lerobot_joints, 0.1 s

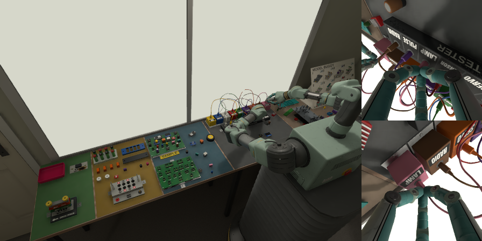R joints 65 49 -79 71 87 -35 0, 700 -333 80, 67 28 -68, 58 38 73, 1, tips 0 -5 145, 7 7 147, -8 7 147. L joints 61 2 -80 75 49 -61 50, 610 -160 57, 54 -46 -70, -48 52 -71, 2, tips 0 5 144, 7 -7 147, -9 -7 148. Torso joints 426. Base. Camera -318 757 1099, 70 -25 -67, -35 -93 -2
{"right_j1.pos": 65.3, "right_j2.pos": 49.2, "right_j3.pos": -79.4, "right_j4.pos": 71.3, "right_j5.pos": 87.4, "right_j6.pos": -34.8, "right_j7.pos": 0.3, "right_grip.pos": 1, "right_thumb_x.pos": 0.0, "right_thumb_y.pos": -4.8, "right_thumb_z.pos": 145.3, "right_index_x.pos": 7.1, "right_index_y.pos": 7.0, "right_index_z.pos": 146.6, "right_middle_x.pos": -7.9, "right_middle_y.pos": 7.1, "right_middle_z.pos": 146.8, "left_j1.pos": 60.7, "left_j2.pos": 2.1, "left_j3.pos": -79.9, "left_j4.pos": 74.6, "left_j5.pos": 49.4, "left_j6.pos": -60.7, "left_j7.pos": 49.8, "left_grip.pos": 2, "left_thumb_x.pos": 0.0, "left_thumb_y.pos": 5.4, "left_thumb_z.pos": 143.8, "left_index_x.pos": 7.5, "left_index_y.pos": -7.1, "left_index_z.pos": 146.9, "left_middle_x.pos": -9.4, "left_middle_y.pos": -6.7, "left_middle_z.pos": 148.2, "t1.pos": 426.3, "forward.pos": 0.0, "left.pos": 0.0, "turn_left.pos": 0.0}

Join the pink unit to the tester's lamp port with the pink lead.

{"right_j1.pos": 65.4, "right_j2.pos": 49.0, "right_j3.pos": -79.3, "right_j4.pos": 71.0, "right_j5.pos": 87.7, "right_j6.pos": -35.0, "right_j7.pos": 0.1, "right_grip.pos": 0, "right_thumb_x.pos": 0.0, "right_thumb_y.pos": -2.2, "right_thumb_z.pos": 143.7, "right_index_x.pos": 1.0, "right_index_y.pos": 0.7, "right_index_z.pos": 143.1, "right_middle_x.pos": -0.5, "right_middle_y.pos": 0.1, "right_middle_z.pos": 142.8, "left_j1.pos": 60.9, "left_j2.pos": 2.0, "left_j3.pos": -79.8, "left_j4.pos": 74.5, "left_j5.pos": 49.7, "left_j6.pos": -60.9, "left_j7.pos": 49.7, "left_grip.pos": 0, "left_thumb_x.pos": 0.0, "left_thumb_y.pos": 6.7, "left_thumb_z.pos": 144.6, "left_index_x.pos": 0.2, "left_index_y.pos": -0.2, "left_index_z.pos": 142.7, "left_middle_x.pos": 1.0, "left_middle_y.pos": 0.6, "left_middle_z.pos": 142.6, "t1.pos": 425.7, "forward.pos": 0.0, "left.pos": 0.0, "turn_left.pos": 0.0}
